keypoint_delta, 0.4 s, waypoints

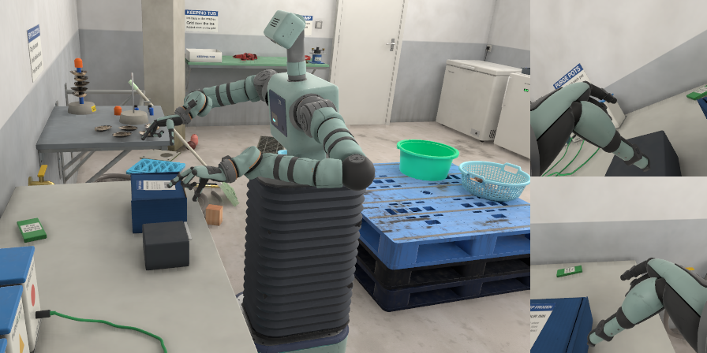R -332 475 1531, -15 68 -72, -99 -7 14, 60, tips 13 -10 103, 13 89 104, 6 37 62. L -189 501 1167, -66 74 -12, 57 60 57, 61, tips 13 11 103, 13 -89 104, 6 -37 62. Base. Camera 668, 2 36 93, 100 -6 0

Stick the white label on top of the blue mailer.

R479481576488501497484510522t500500500i500500500m500500500 L505453454506494543506521534t501500500i500500500m500500500 B500500500
